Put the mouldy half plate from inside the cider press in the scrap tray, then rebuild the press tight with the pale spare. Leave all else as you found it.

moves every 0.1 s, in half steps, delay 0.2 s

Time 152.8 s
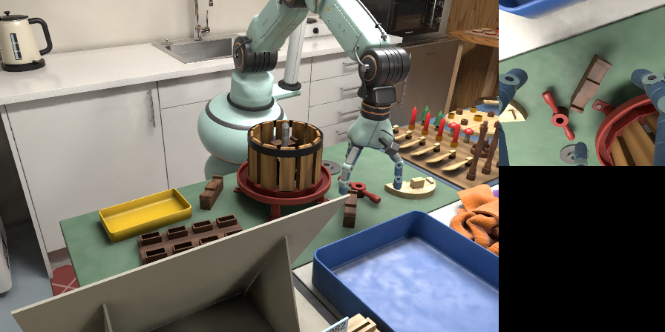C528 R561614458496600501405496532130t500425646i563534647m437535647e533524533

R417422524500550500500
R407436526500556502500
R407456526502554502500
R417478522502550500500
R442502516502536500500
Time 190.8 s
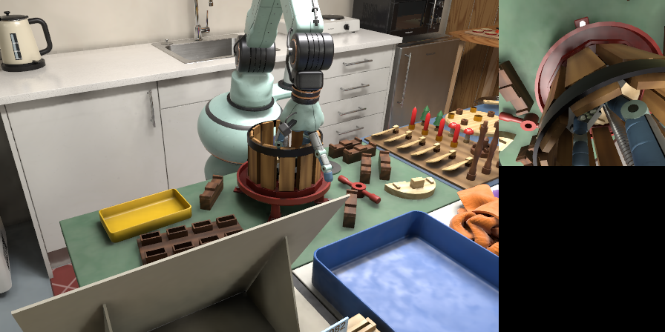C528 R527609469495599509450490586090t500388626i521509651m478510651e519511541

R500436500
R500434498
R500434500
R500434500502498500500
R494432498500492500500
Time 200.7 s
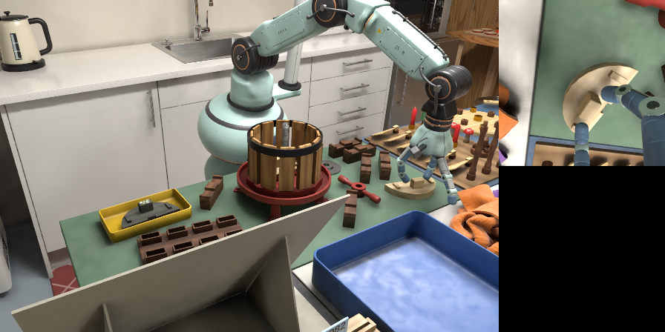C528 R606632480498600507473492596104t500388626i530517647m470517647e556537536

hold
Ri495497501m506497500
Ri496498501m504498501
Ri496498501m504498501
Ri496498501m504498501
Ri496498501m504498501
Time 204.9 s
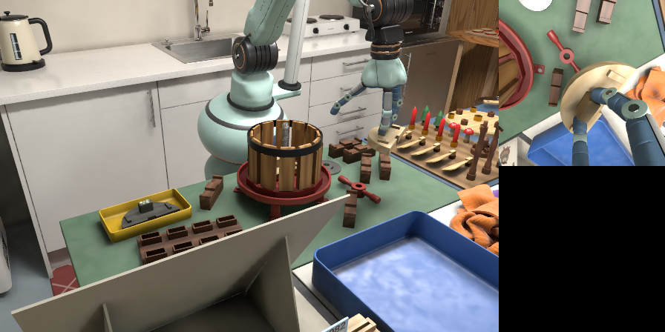C528 R573591475507600494580491440089t500388626i521509651m478509651e530506553

R456474493500598500500
R456474493498600502500
R456476495498600502500
R456478495500600500500
R456478493500598500500
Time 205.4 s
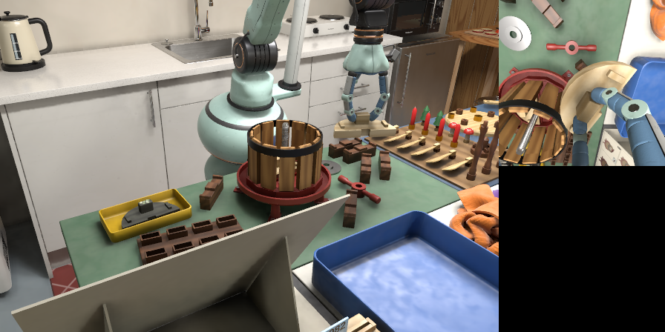C528 R560584474500600491498491400089t500388626i521509651m478509651e526502556

R454480493500598502500
R454482493498600502500
R456484493498600502500
R456484493500600502500
R456488493500600502500
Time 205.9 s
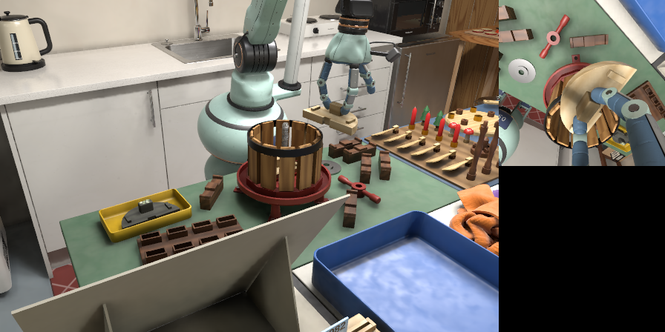C528 R548578472492600494419490443089t500388626i521509651m478509651e523502556

R454490491500600502500
R454492491498600500500
R454498493498598502500
R456506495500596502500
R460516495500588502500
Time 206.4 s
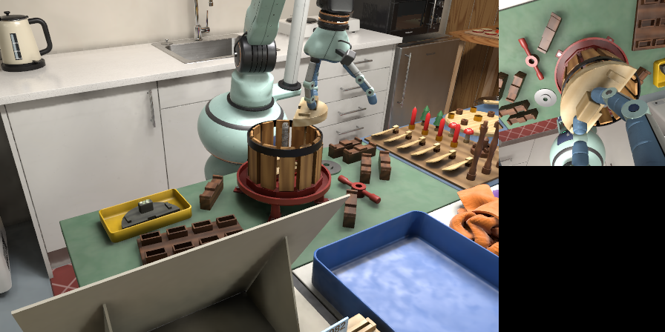C528 R535575470490599503406490533089t500388626i521509651m478509651e520504551

R470526495500564502500
R482530498500536500500
R494518500500516500500
R498506500
hold
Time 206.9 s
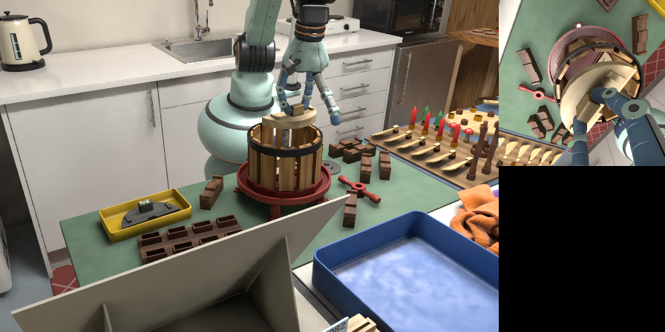C528 R526580469494599509448489585089t500388626i521509651m478509651e517506548

hold
R502512500500500502500
R502526500502500504500
R502542500
R502554500
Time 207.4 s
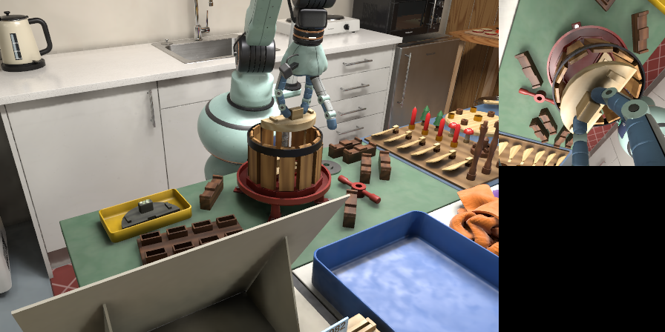C528 R526582469494599509451489586089t500388626i521509651m478509651e517506547

R500560502
R500560502
R500560500
R500560500
R500560500
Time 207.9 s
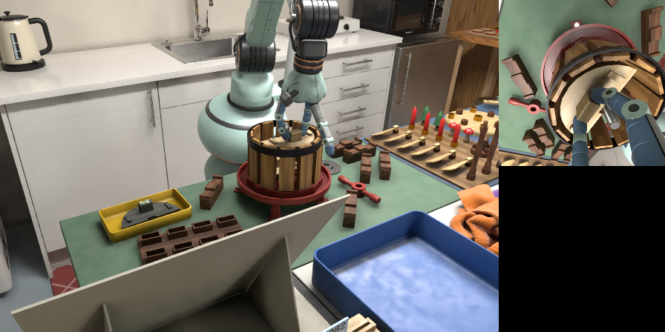C528 R526596469493599510451487586089t500388626i521509651m478509651e518508544

R500558500
R500550500
R500540500
R500524500
hold
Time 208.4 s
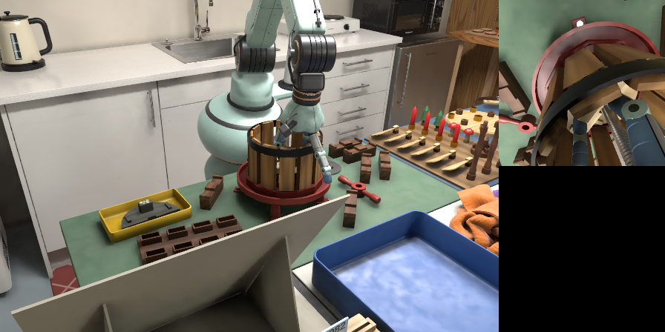C528 R526612469493599510451487586089t500388626i521509651m478509651e519513539

hold
hold
hold
hold
R500504502
R500508502
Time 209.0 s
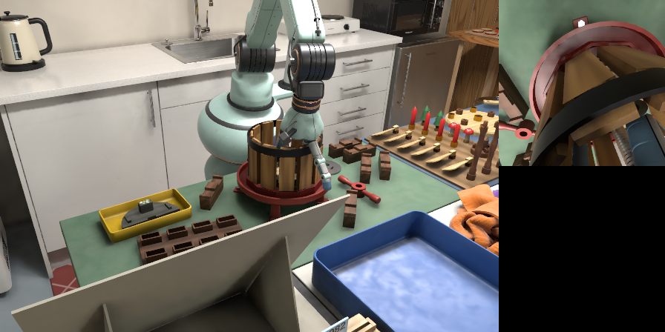C528 R526616469493599510451488586089t500388626i521509651m478509651e519514538

R500510500
R500510498
R500512500
R500512500
R500510500
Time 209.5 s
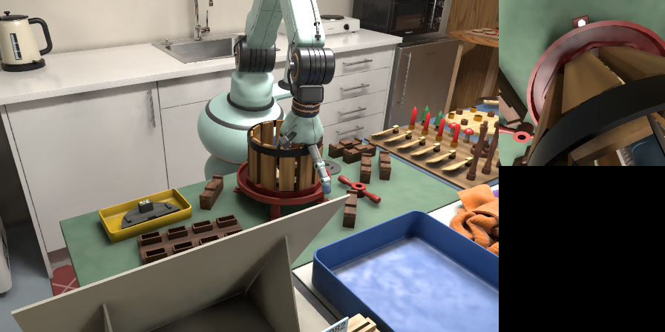C528 R526618469493599510451487586089t500388626i521509651m478509651e520514538

R500510500
R500512500
R500512500
R500498500
hold
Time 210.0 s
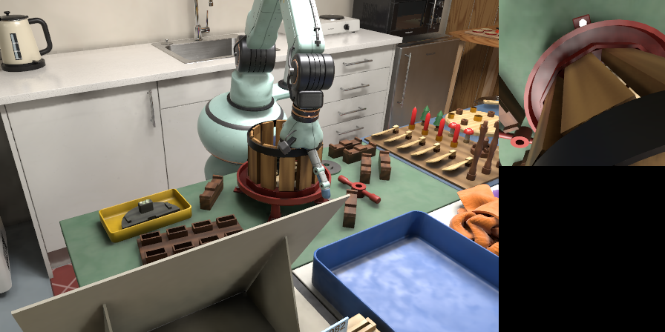C528 R526621469493599510451487586089t500388626i521509650m479509651e520515536

hold
hold
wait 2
Ri506503500m494503500
Ri505503500m495503500
hold
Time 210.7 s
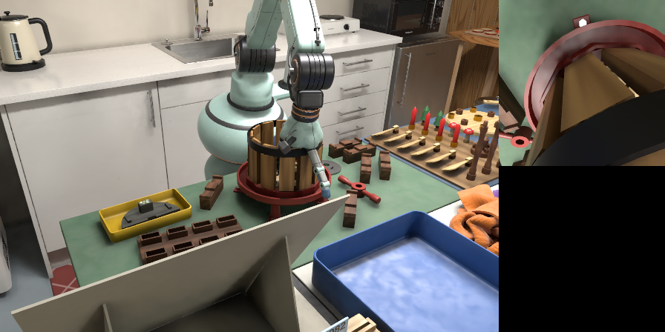C528 R526621469493599510451487586090t500388626i521509650m478510651e520515537

Ri504503499m496503499
Ri503504499m497504499
Ri503504499m497504499
Ri503504499m497504499
Ri502502499m498502499
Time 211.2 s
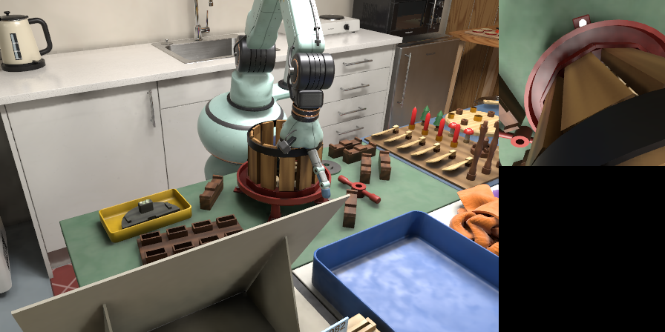C528 R526620469493599510451487586100t500388626i527514650m472514650e520515537

Ri501501499m499501499
Ri500500499m501500499
Ri499500498m501500498
hold
R500498500i499500499m501500499
R500480500
R500458500
R500436500
R500422500
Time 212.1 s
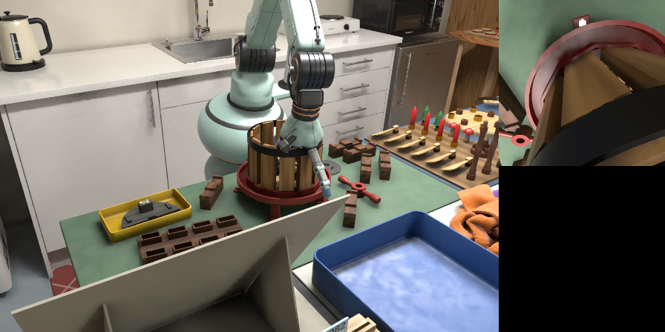C528 R526619469493599510451488586102t500388626i528516647m472517647e520515537

R500416500
R500418500
R500436500
R500456500
R500476498
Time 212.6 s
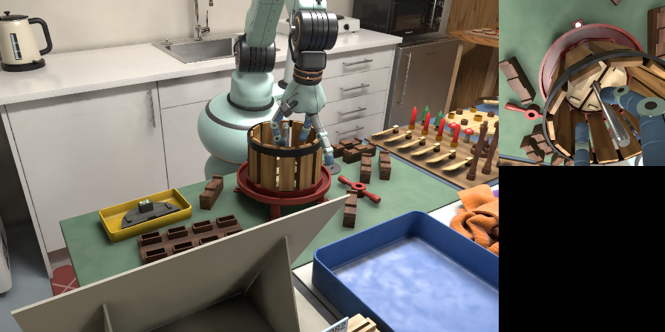C528 R526598469493599510451488586102t500388626i528516647m472516647e518509544

hold
hold
hold
R506480510500490500500t500511509i522512501m478512501
R511464522500476498500t500533520i537521500m463521500
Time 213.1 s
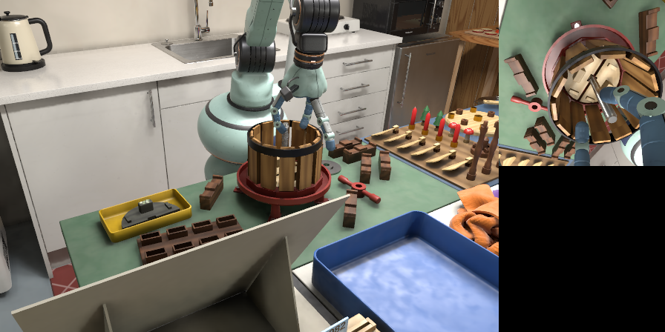C528 R526592469493599510451488586102t500388626i528516647m472516647e518508545

R525466547500448498500t500528518i540523499m460523499
R536480569498422498500
R544496583498408498500t500504503
R546508587500402498500t500500501
R546518587502400498500t500500501
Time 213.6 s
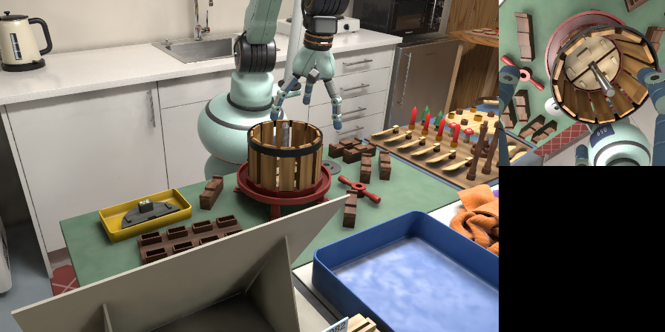C528 R533586481490599505417489555142t500417646i569540647m431540647e519501556

R544524587502400496500t500501500
R546530587502398496500
R544532587502400496500
R546536589504398498500
R544538587504400498500
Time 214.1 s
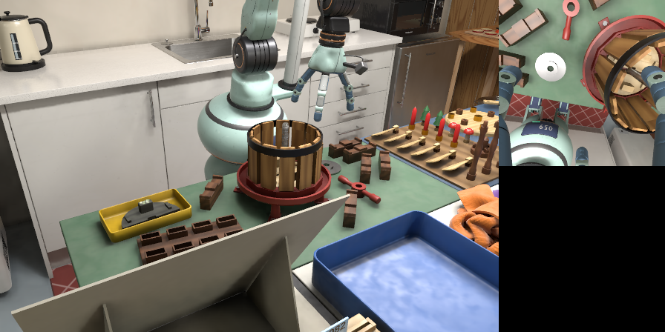C528 R545592505492600496408491463142t500418647i571541647m429541647e517493576

R546542587504400498500
R546544587504400498500
R546550587506398498500
R544554585506400498500
R540554577504410498500
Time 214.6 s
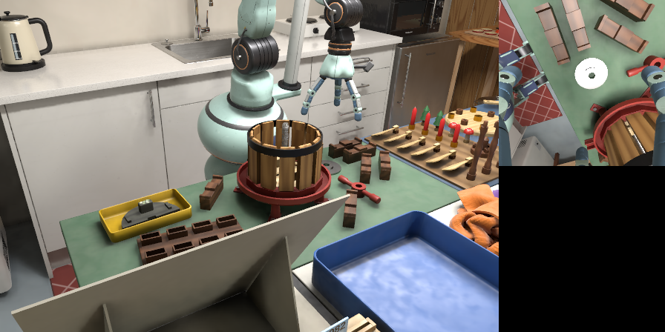C528 R558604529498600493478493403142t500418646i571541647m429541647e513490586

R536552567504422500500
R527546549504444500500
R515538528502468500500
R506522512502486498500
R502506502502496498500
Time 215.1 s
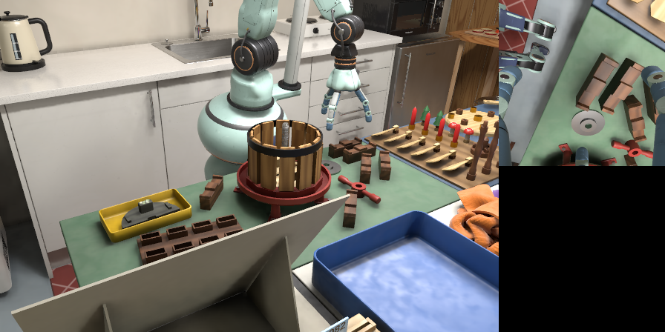C528 R567618547502600495547495412142t500418646i571541647m429541647e517491583

hold
hold
R502522500500502500500
R502546500500504500500
R502562500
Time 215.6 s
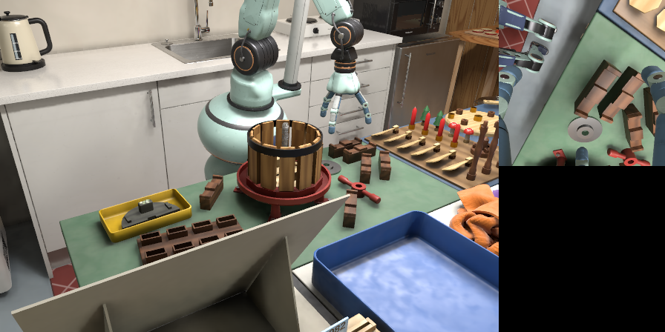C528 R568620547503600496550495414142t500418646i571541647m429541647e519492582

R502564500500502500500
R500552500
R500532500
R498514500
R498504500
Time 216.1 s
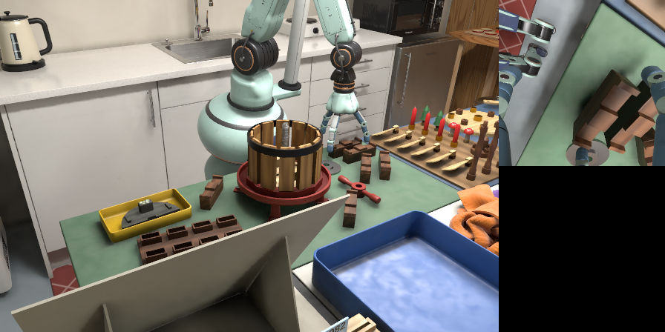C528 R568635547502600496549496413142t500418646i571541647m429541647e530496573

R500500500
hold
Ri500500499m499501498
Ri492495503m507496503
Ri490494504m510494504
Ri490494503
Ri490494503m510494503
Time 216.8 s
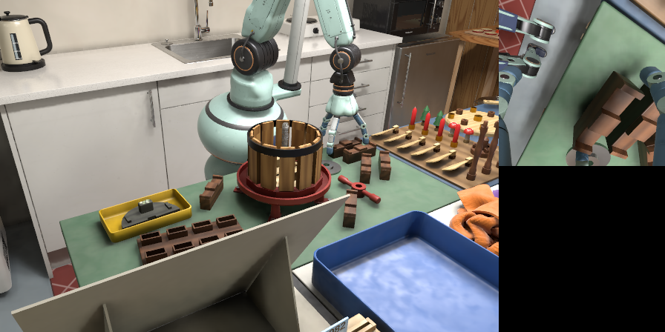C528 R568636547502600496548496413142t500418646i567539647m432540647e532497572

Ri490494502m510494502
Ri489495502m510494502
Ri489496502m511495502
Rm512497502
Rm513499502
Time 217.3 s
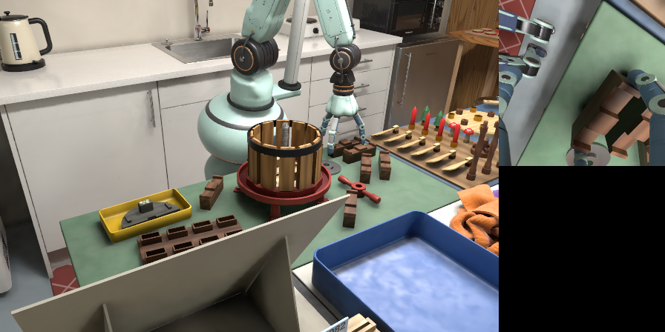C528 R568636547502600496548496413129t500418646i559532650m439532650e532497572

hold
Rm512499502
hold
R500496500
R500478500
R500452498500502500500
R494424490500508500500
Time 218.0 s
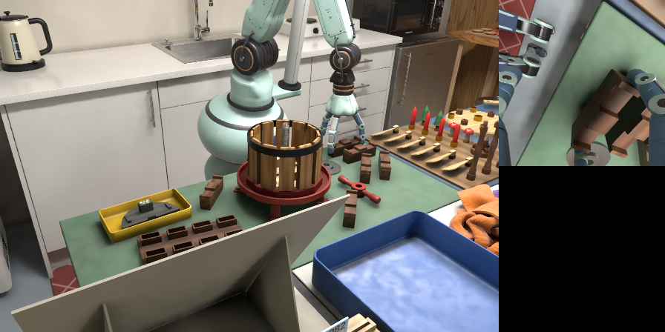C528 R568635547502600496548496413129t500418646i560531650m440533651e531497572

R489402480500514500500
R477398461500526500500
R467404443500540502500
R460416429500552502500
R456426421500558502500
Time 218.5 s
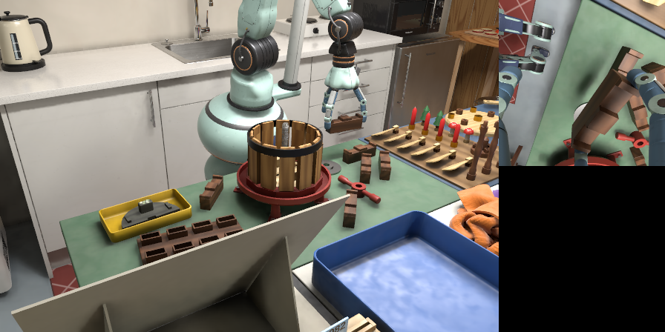C528 R564612541502600496534495406129t500418646i560531650m440533651e516491584

R450436415500562502500
R446444407498566502500
R444454403498568502500
R443460400498570502500
R443468400498572502500
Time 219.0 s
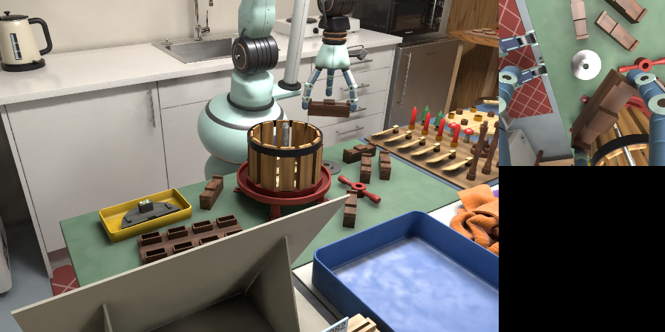C528 R551593518499600496477496403129t500418646i560531650m440533651e512490587

R441476398498574502500
R444488407500568502500
R452500417500558502500
R466512441498542502500
R481520465498524502500
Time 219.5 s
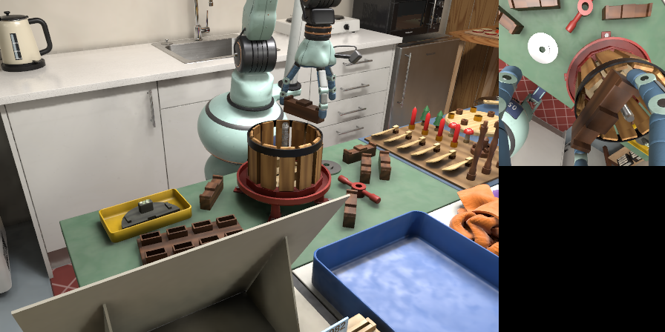C528 R535586492497600498423497437129t500418646i560531650m440533651e516493574

R492516486498510502500
R498506496
R500500500498500500500
hold
R500504500
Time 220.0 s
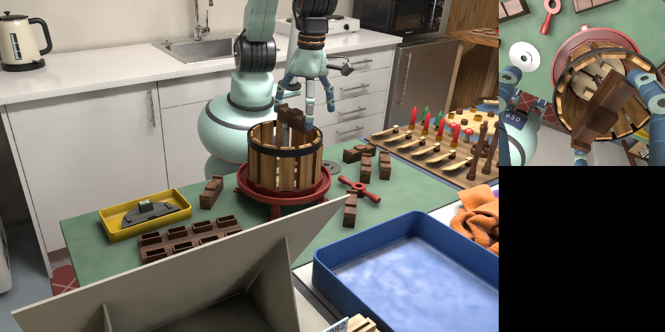C528 R531589486496600498414496450129t500418646i560531650m440533651e517496566

R500526502
R502550502502500498500
R504566504502500496500
R506574504
R508576506
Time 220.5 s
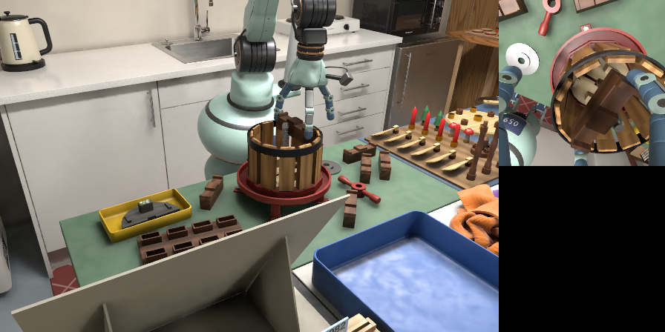C528 R532596486497600499413497450129t500418646i560531650m440533651e517497564

R506570506
R500554502
R494540498
R494520498
hold
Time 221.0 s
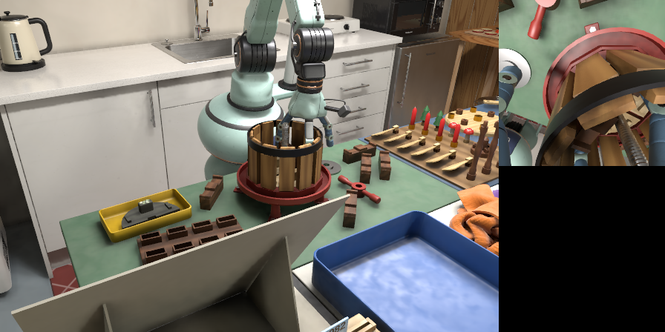C528 R533614487498600499413497450129t500418646i560531650m440533651e519501557

hold
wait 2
R500502498
R500506498
R500510500
R500512500
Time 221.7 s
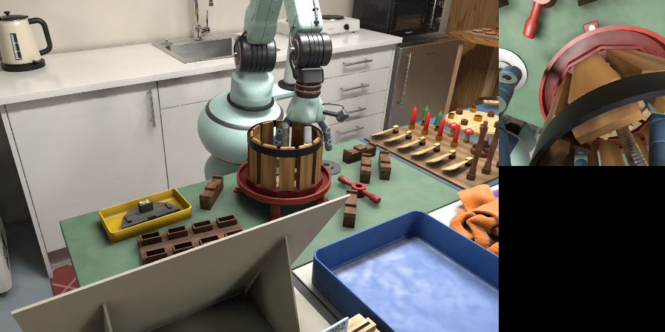C528 R532616486498600499413497450129t500418646i560531650m440533651e519501555

R500510500
R500510500
R500510500
R500498500
hold
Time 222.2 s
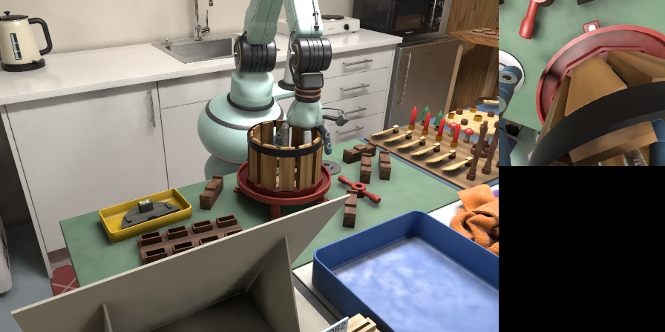C528 R532619486498600498413497450129t500418646i560531650m440533651e520502554

hold
hold
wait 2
Ri503502500m497502500
Rm498501500
Rm498501500
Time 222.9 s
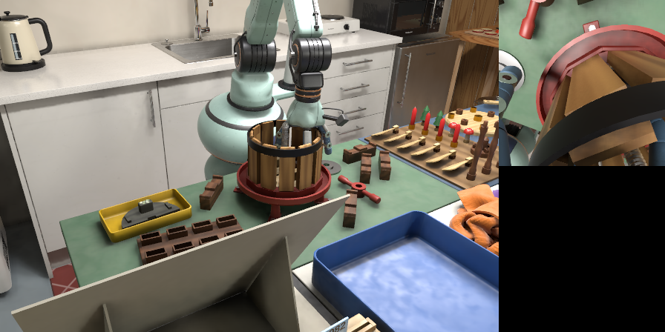C528 R532619486498600498413497450129t500418646i560531650m440533651e520502554

Ri503502500m497502500
Ri502503498m497503498
Ri503504498m497503498
Ri503504498m497503498
Ri503503497m497503497
Ri502503498m497502497
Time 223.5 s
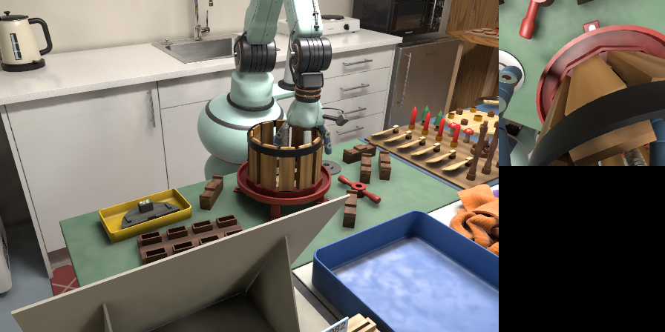C528 R532618486498600498413497450137t500418646i565535649m436536650e520502554

hold
Ri498500500m500500499
Ri498499500
R498496500t500507501i497498500m503499500
R498476500t500507500
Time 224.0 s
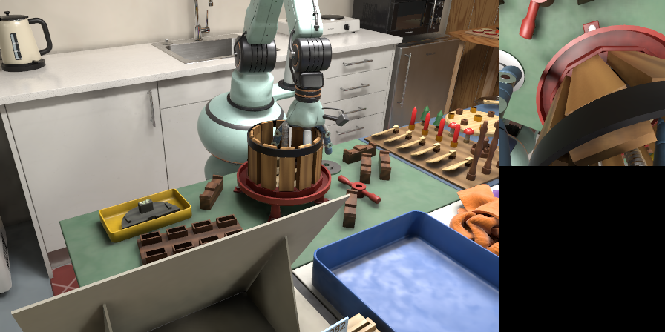C528 R532618486498600498413497450141t500418646i566538647m434538647e520502554

R500452500t500506500
R500428500t500501500m501499500
R500412500t500504501i493496501m507496501
R500408500t500501500i500500499m499500500
R504416502502496500500t500504501i495497501m505497501
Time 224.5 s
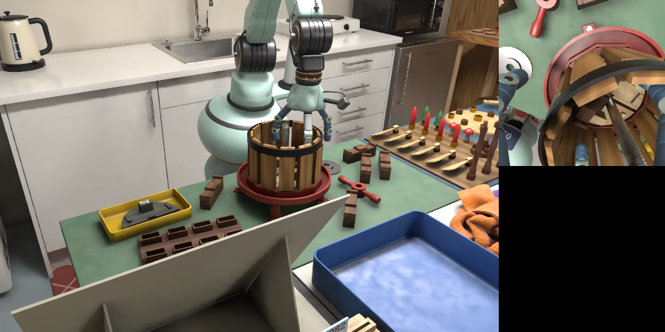C528 R532606486498600498413497450132t500425647i564537647m437537647e518499559

R518438518502482500500t500499499i503502499m496502499
R535466539500466500500
R554494563500446500500
R568516580500430500500
R574530586500424500500
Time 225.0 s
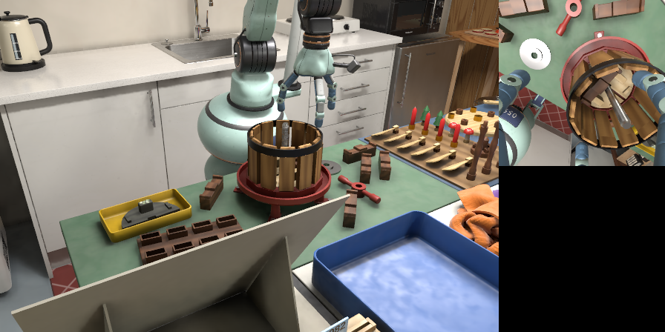C528 R537590492498600498424497435129t500427647i562536647m437536647e517495570

R576540588500424500500
R574546588500424500500
R574550586500424500500
R572554584502426498500
R570560582502428498500
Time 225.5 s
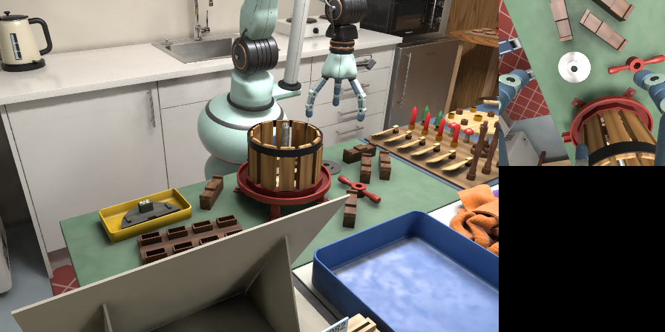C528 R557599516499600496486496401131t500426646i563536647m436537646e517492580

R562560572500436498500
R552560563500444498500
R537552545502462498500
R521540525502480498500
R510522508500492498500
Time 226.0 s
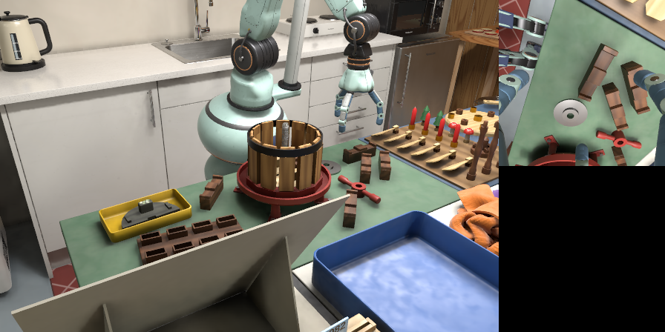C528 R574615536501600496545496411131t500426646i563536647m436537646e523493578

R502508502
hold
hold
R502522502t500496500i505503500m496502500
R504546504t500494501i508505500m493504500
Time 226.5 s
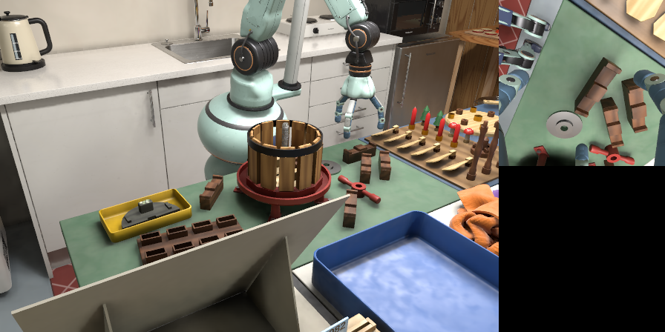C528 R576619538502600496550495414131t500426646i563536647m436537646e526494576

R504560504t500493500i507504500
R502564502
R500550500
R500532500500500500500t500499500
R500516502
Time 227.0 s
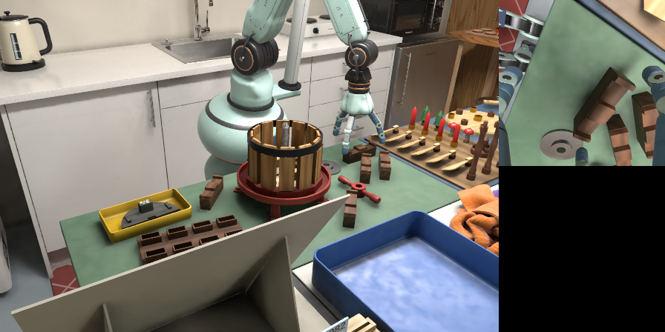C528 R577633538502600496550496414142t500419646i571541646m429541646e534499570

hold
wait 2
Ri499499500m503498501
Ri490494504m510494504
hold
Ri490494503m510494503
